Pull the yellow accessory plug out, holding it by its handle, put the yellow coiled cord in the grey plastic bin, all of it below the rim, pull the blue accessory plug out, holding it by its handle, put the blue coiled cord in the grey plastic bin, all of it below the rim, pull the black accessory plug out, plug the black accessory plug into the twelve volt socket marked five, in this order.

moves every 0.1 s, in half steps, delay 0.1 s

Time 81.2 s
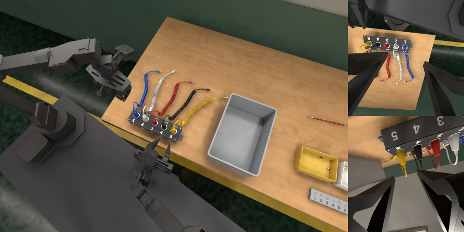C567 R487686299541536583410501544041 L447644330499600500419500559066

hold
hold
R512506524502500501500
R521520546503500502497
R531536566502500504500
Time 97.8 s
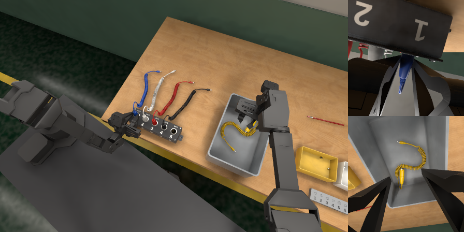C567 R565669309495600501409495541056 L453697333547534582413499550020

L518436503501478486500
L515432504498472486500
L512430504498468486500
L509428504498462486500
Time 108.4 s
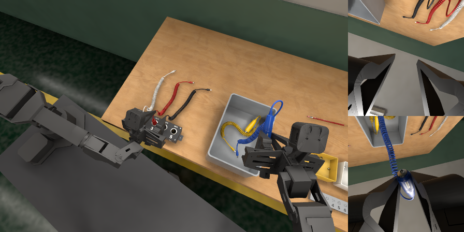C567 R554617285504559580401491511018 L485649310553533578416508554041

R490602493450512510500 L477648458505488504500
R493612500452512511500 L483644470504486505500
R497626508452514511500 L490636490505482506500
R500634517450514513500 L497616508505480506500
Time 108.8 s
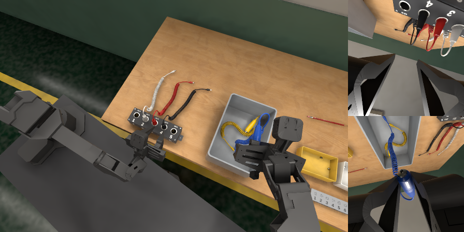C567 R552634284505579561403490520018 L482673304547533582412505548041

R509638532450516513500 L503588520505480504500
R518634549453514512500 L505558524503484502500
R533620570456514512500 L506528519
R542608587459512512500 L507508510
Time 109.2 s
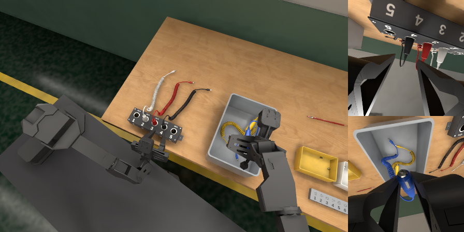C567 R553656288503593537405491530018 L481688307538532587408500540041

R551596598462510511500
R556588605466510509500
R558584606468508509500
R554586601471508508500
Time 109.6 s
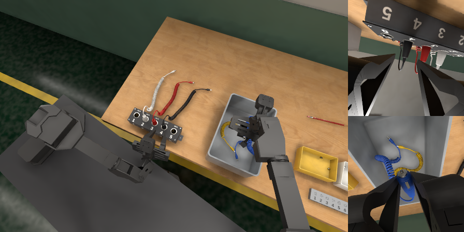C567 R560672302499599516407493537018 L481689308537532587408499539041

R545592586477506508500
R535598566484506505500
R525604544490504503500
R517598528
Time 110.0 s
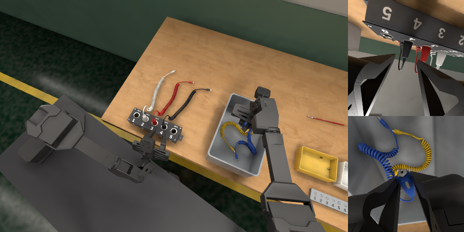C567 R567688314496600503409495541018 L481689308537532587408499539041

R511582518
R506556515
R504532508
R502512504503500500538
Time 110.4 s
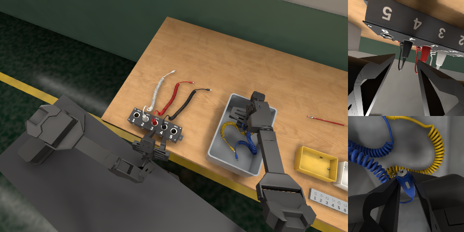C567 R568701317496600501409496542018 L481689308537532587408499539041

hold
hold
hold
hold
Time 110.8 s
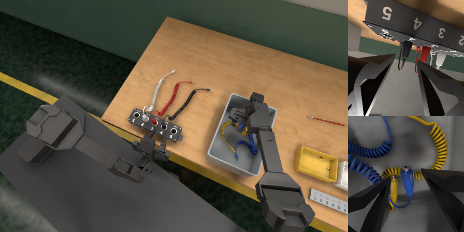C567 R568703317496600501409496542056 L481689308536532587408499539041

hold
R502454507507500500500 L511506518500500497497
R501412508511500498500 L516522535500502497495
R501374506 L524530548
R500336507 L523530552501502498500
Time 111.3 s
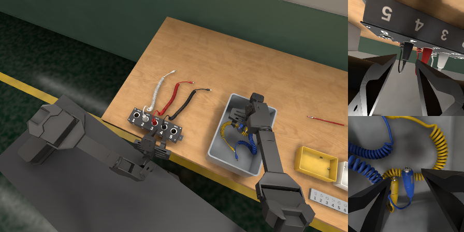C567 R568702316495600500409496542056 L482691310537532587408500539036

R498316506 L520524547
R496316502 L514518541
R496328499514498498500 L511512528
R494344498 L507504518501500498497
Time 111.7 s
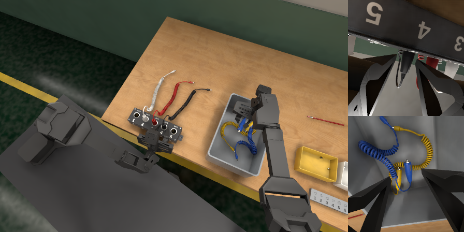C567 R568684315495600500409496542056 L485695317537532587408500539036

R495364496
R495382496
R497404498
hold
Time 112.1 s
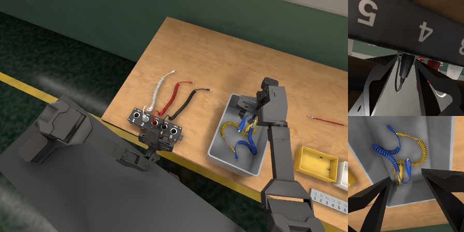C567 R568672314495600501409496541056 L485696318537532587408500539033

hold
hold
hold
hold
L503496502501502498468
